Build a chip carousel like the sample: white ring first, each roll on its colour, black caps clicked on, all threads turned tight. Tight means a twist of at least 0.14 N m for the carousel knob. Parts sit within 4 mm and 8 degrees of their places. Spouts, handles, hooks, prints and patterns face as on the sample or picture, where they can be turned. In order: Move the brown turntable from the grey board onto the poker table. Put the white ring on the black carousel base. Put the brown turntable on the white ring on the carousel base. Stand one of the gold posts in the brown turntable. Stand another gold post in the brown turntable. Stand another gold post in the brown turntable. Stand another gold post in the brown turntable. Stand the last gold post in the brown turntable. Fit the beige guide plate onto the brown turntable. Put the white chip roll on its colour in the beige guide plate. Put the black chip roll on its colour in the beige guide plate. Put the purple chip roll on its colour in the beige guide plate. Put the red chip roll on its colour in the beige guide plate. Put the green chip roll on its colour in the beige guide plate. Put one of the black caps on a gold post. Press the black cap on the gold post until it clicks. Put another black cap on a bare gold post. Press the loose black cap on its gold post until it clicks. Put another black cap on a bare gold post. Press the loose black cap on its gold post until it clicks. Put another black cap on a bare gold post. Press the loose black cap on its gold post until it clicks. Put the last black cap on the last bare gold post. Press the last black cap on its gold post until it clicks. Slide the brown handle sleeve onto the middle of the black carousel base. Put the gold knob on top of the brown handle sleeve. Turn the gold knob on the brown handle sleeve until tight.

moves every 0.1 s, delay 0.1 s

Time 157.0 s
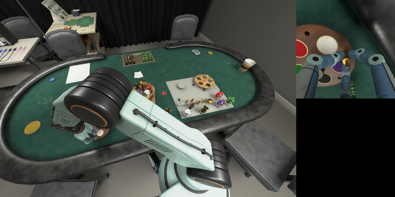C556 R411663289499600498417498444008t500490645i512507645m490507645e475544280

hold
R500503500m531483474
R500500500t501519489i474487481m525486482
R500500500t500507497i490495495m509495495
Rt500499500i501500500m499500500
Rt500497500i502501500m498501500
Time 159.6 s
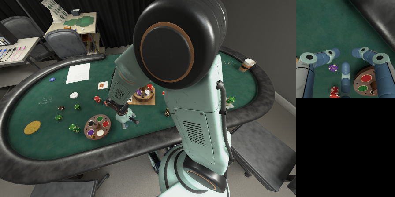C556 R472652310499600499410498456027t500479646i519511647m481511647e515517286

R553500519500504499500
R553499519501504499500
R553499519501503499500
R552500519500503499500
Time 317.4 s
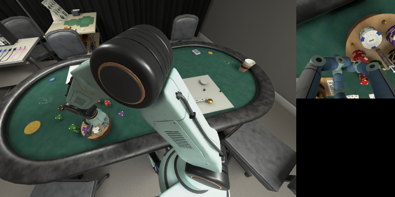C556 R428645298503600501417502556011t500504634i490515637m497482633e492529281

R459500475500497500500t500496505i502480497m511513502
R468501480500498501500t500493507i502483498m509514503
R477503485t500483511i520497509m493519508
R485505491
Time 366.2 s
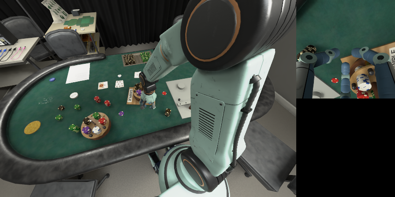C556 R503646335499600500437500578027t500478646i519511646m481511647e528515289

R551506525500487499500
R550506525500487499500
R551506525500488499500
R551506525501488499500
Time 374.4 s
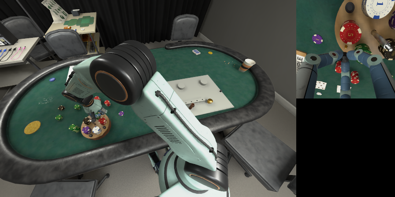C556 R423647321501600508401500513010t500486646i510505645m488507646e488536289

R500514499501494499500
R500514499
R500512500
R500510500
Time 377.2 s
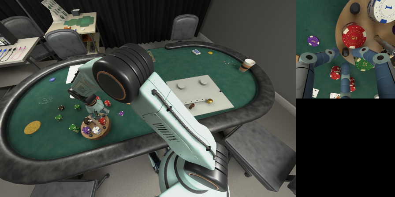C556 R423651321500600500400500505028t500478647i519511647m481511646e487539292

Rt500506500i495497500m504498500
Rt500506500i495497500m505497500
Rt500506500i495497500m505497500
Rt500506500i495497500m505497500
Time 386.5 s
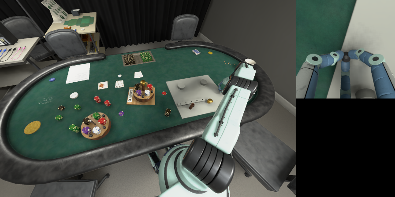C556 R665672389502600503400502502010t500488645i512507646m489506646e607590324

R500482500i476486482m524486482
R500479500t500519489i475485482m525486482
R500480500i474485481
R500486499
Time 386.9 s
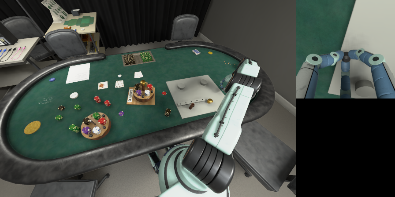C556 R665664389502600503400502502010t500488645i512507646m489506646e607585324

R500492500
hold
R500500500
hold
R499498500
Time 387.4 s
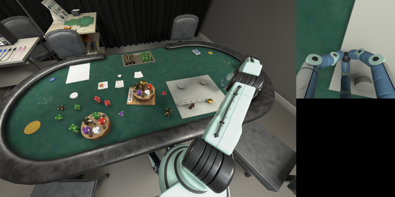C556 R665662388502600503400502502010t500488645i512507646m489506646e607584323

R496490499
R490480498
R476476495500498500500
R461480490500496500500
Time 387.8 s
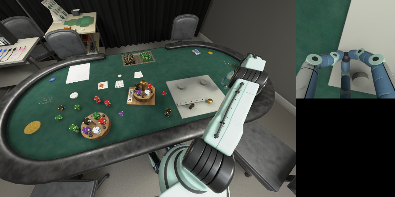C556 R660655387502600503400502501010t500488645i512507646m489506646e602572323

R452487487500494500500
R448493486499493500500
R447497485499493500500
R447498486499493501500
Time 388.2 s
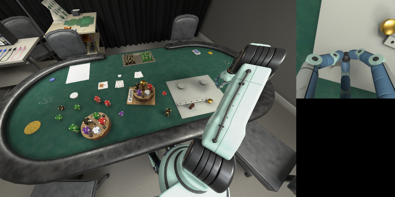C556 R638651382503600504400503491010t500488645i512507646m489506646e588549321

R447499486499493501500
R447499486499493501500
R446498486500493501500
R447498486500493501500
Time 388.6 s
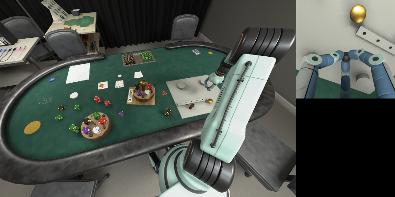C556 R615651376502600504402502481010t500488645i512507646m489506646e574537317

R447498486499493501500
R447499487499493501500
R447499487500493501500
R448498486500493501500
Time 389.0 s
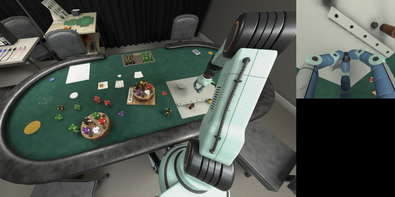C556 R595650371501600504404502472010t500488645i512507646m489506646e565530314

R448498486499493501500
R448498487499493500500
R447498487500493500500
R448499486500493501500
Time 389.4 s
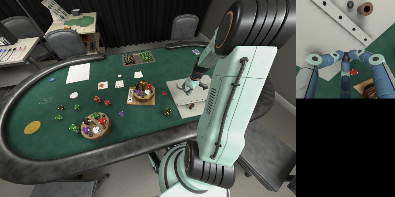C556 R569649364501600504408502461010t500488645i512507646m489506646e551523307

R447499486500493501500
R448498487500493501500
R446498486500493501500
R447498486500493501500
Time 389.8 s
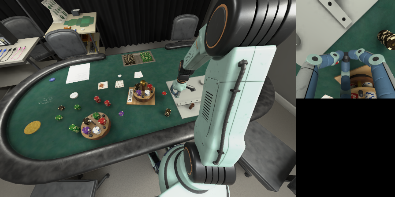C556 R546649358500600504413502451010t500488645i512507646m489506646e542519302

R447498486500493501500
R447499487499493501500
R447499487499493501500
R447498486500493501500
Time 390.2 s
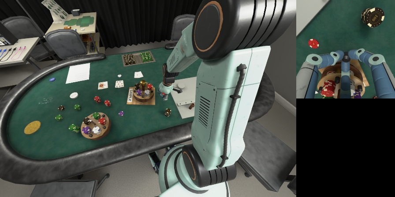C556 R523648353500600504418502442010t500488645i512507646m489506646e534518298

R447498486500493501500
R446498486500493501500
R448499487500493501500t500518489i475485482m525487482
R447499486500493501500
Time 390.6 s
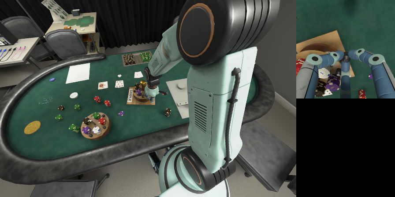C556 R500647347499600504425502434010t500488645i512507646m489506646e526518295

R447499486500493501500
R447499486500493501500
R448499487500493501500
R447498487500493501500t500519489i474485481m526486481
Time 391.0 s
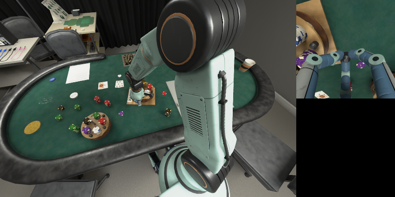C556 R480647342498600504431502427010t500488645i512507646m489506646e519520295

R447498486500493501500
R446499486500493501500
R447499486500493501500
R448499486500493501500
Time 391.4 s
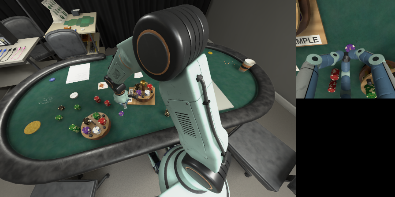C556 R457646336498600504439502421010t500488645i512507646m489506646e509524294

R447499486500493501500
R447499486500493500500
R448498487500493501500
R447498486501493501500
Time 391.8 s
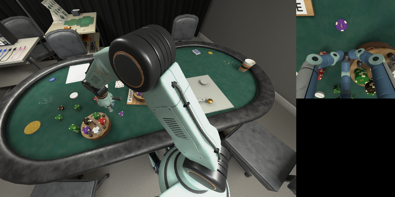C556 R431645329497600504449502414010t500488645i512507646m489506646e494533293

R448499486501493501500t500518489i475485481m525487481
R450500487500494501500
R455501488500495501500
R464502490500496501500
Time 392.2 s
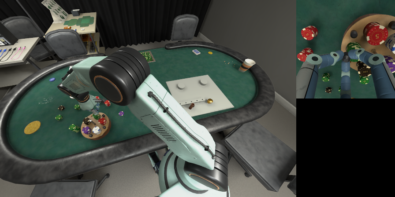C556 R410645324497600504457503410010t500488645i513507646m489506645e483543291

R474503493t500520488i473485480m526486481
R484504496
R492503498
hold
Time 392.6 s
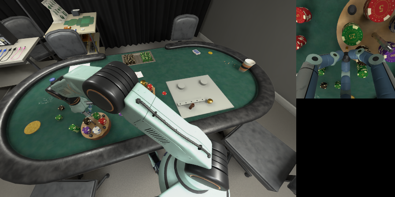C556 R402646322496600504459502409010t500488645i513507646m489506645e477549290

hold
hold
R499506501501501499500
R499512501501503498500
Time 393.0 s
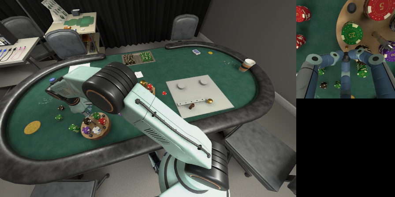C556 R401647322496600505458503409010t500488645i513507646m489506645e477549290

R499515500
R500514500
R500512500
R500509500
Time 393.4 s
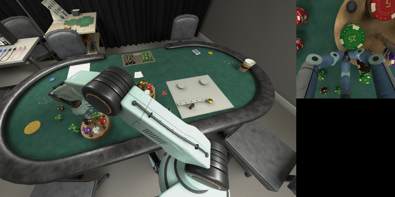C556 R401653322498600505457504410010t500488645i513507646m489506645e475553290

R500508500
R500508500
hold
hold
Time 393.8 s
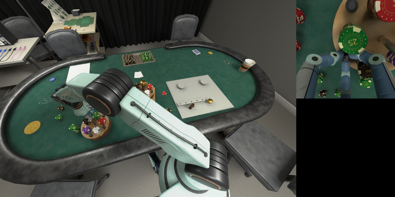C556 R401656322498600505457504410010t500488645i512507646m489506645e474554291

hold
Rt500515492i479488486m520489487
Rt500505497i492496496m507496496
Rt500499500i501500500m499500500
Rt500497500i503501500m498502500
Rt500495500i504502500m496502500
